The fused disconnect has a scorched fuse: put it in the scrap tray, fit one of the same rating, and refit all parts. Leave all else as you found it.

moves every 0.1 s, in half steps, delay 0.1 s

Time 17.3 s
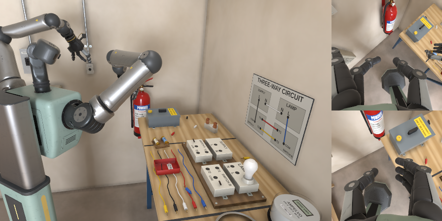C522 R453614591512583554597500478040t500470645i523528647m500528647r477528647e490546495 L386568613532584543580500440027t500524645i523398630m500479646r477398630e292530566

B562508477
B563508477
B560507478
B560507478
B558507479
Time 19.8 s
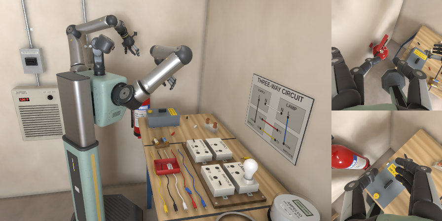C522 R510615648523585548580511441040t500470645i523528647m500528647r477528647e527547549 L451569685541584535565500424027t500524645i523398630m500479646r477398630e349530659

R474520484513586549500e498500518
R476522485511590548500e485484514
R476520485509592546500e486488514
R474518484508590543500e497502520
R474520484509592541500e495498520
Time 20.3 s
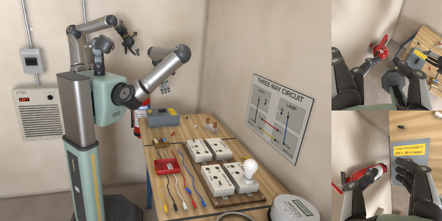C522 R503621644519591538502538408040t500470645i523528647m500528647r477528647e525546553 L451569685541584535565500424027t500524645i523398630m500479646r477398630e349530659

R476520485508592539500e488490515
R476520485506594538500e493498519
R476520485504596537500e500508523
R476520485505596534500e501506522
R476520485504596531500e490494518
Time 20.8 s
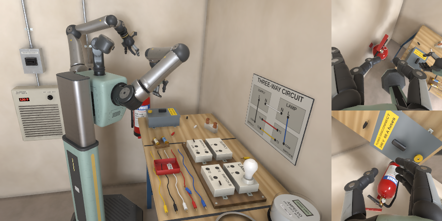C522 R497627640513595528420527446040t500470645i523528647m500528647r477528647e523545557 L451568685541584535565500424027t500524645i523398630m500479646r477398630e349530659

R476520485503596529500e492496518
R474520484501598528500e498508523
R474520484500598525500e506514525
R476520485498598523500e497504522
R476520485499600521500e492496518
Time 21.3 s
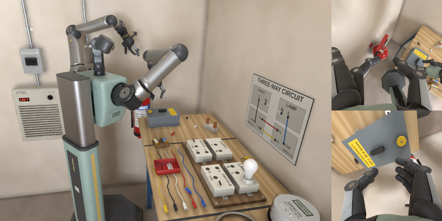C522 R490633636509598517405503531040t500470645i523528647m500528647r477528647e522546563 L451568685541584535565500424027t500524645i523398630m500479646r477398630e349530659

R474520484498602518500e495504520
R476520485496600518500e502514524
R476520485495598515500
R476520485493600513500
R476522485492602510500e502516526
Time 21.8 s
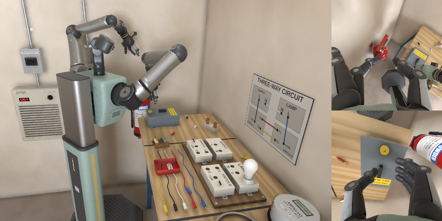C522 R483639632503600506469495595040t500470645i523528647m500528647r477528647e522549569 L451568685541584535565500424027t500524645i523398630m500479646r477398630e349530659

R477520486494594506500e490498518
R484510490497558503500e491494507
R494502494497522501500e497498503
hold
hold
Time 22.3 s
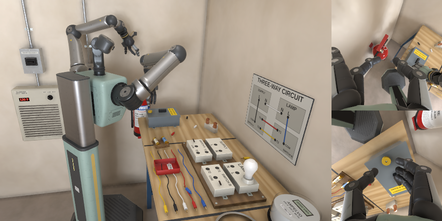C522 R479642630500600500523500597040t500470645i523528647m500528647r477528647e521548571 L450568685541584535565500424027t500524645i523398630m500479646r477398630e349530659

hold
hold
R497528497502500501500t500501500i500499500m500499500r500499500
R496556494
R498558495
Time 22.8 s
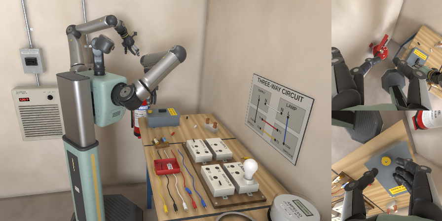C522 R479647630500600500523500597039t500471645i523528647m500528647r477528647e522552573 L451568685541584535565500424027t500524645i523398630m500479646r477398630e349530659

R499546497t500502500i500498500m500498500r500498500
R499530497t500505500i500495500m500495500r500495500e504512512
R499514497t500505500i500495500m500495500r500495500
Rt500505500i500495500m500495500r500495500
Rt500505500i500495500m500495500r500495500
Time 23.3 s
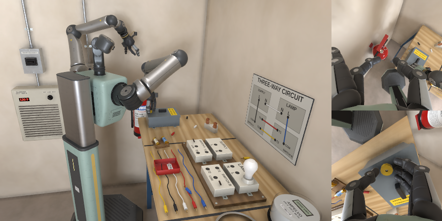C522 R479656630500600500523500597031t500475645i523523647m500523647r477523647e523555576 L451568685541584535565500424027t500524645i523398630m500479646r477398630e349530659

Rt500505500i500495500m500495500r500495500
Rt500507498i500497499m500496499r500497499
Rt500515494i500493497m500492497r500493497
Rt500518492i500493497m500490496r500493497
Rt500515494
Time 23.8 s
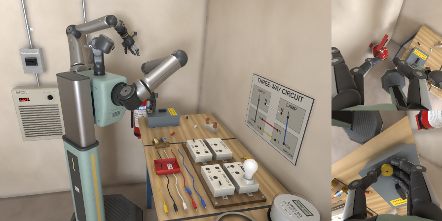C522 R479656629500600500523500597024t500479645i523517646m500521647r477517646e523555576 L451568685541584535565500424027t500524645i523398630m500479646r477398630e349530659

Rt500515494i500496499m500488496r500496499
R499498502500492500500t500517493i500496499m500485496r500496499
R499496502500452500500t500521490i500494498m500483494r500494498
R501496503499408502500t500522490m500482494e492488497
R501498503499384502500
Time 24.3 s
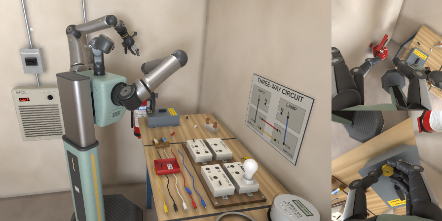C522 R479656629500600500500500600022t500482644i523509643m500522647r477508643e523554576 L451568685541584535565500424027t500524645i523398630m500479646r477398630e349530659

R499496502499378502500t500519491i500499500r500499500e486482497
R499496504497380501500t500518493i500501501m500483495r500501501
R499498504498380499500t500516493
R497496503500380500500t500515494i500502501m500483495r500502501e485482501
R497496503499380502500t500514495m500484496
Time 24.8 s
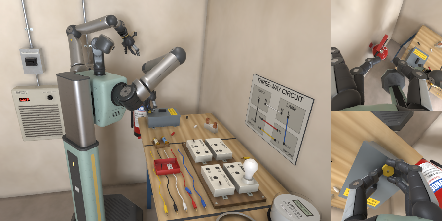C522 R480656629500600500410500544022t500483644i523508643m500522647r477508643e520550575 L451569685541584535565500424027t500524645i523398630m500479646r477398630e349530659

R497498501497380501500t500513495i500502501m500485496r500502501e482482504
R496498501498378499500t500510497m500489497
R496498501498378499500t500503499i500499500m500496499r500499500e478480503
R496498501497380501500t500501500m500499500
R496498499497380501500e480482502
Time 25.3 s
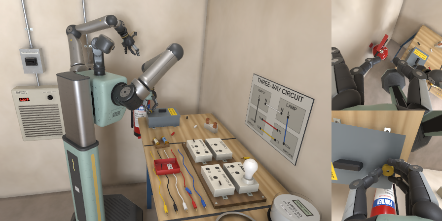C522 R480656630500600499414500449023t500482645i523509644m500522647r477509644e516546575 L451569685541584535565500424027t500524645i523398630m500479646r477398630e349530659

R496498499499382502500t500502499
R497500497499382502500e481482500
R497500497499380502500
R497498497498380499500t500503499
R499498497498380499500m500498499e478484501
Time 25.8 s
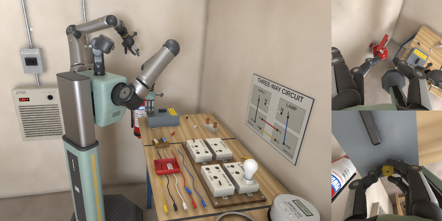C522 R479656630500600500518500402025t500481645i523508643m500523647r477508643e510540575 L451568685541584535565500424027t500524645i523398630m500479646r477398630e349530659

R499498496499380502500t500504499
R499498496499380502500m500497499e482482498
R499498496497382501500
R501498496498382499500t500505498m500496499e500500500
R501500496499382502500
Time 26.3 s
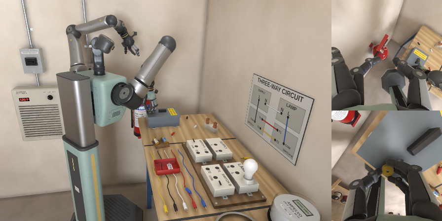C522 R479656630500600500593500463025t500481645i523508643m500523647r477508643e506536575 L451568685541584535565500424027t500524645i523398630m500479646r477398630e349529659

R501500496499382502500t500504498i500502500m500498499r500502500
R501498496499380502500t500500498i500505500m500502499r500505500
R501498496500396500500t500495499i500513502m500506499r500513502e481486500
R503496499500480500500t500494499i500513502m500506499r500513502
R501496498501568498500t500493500i500511502r500511502
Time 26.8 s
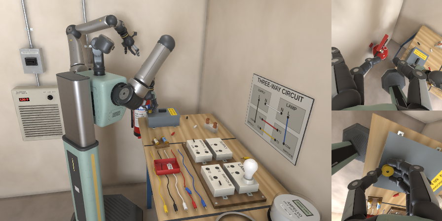C522 R479656630500600501576499565030t500478644i523515644m500526646r477515644e504535573 L451568685541584535565500424027t500524645i523398630m500479646r477398630e349529659

R498496499503610499500t500495501i500507502m500501501r500507502
R500496500503618499500t500497501m500499500e516514502
R500496500502620501500t500499501i500503501m500497501r500503501
R498498499503618499500m500497500
R498498499503618499500e517514506
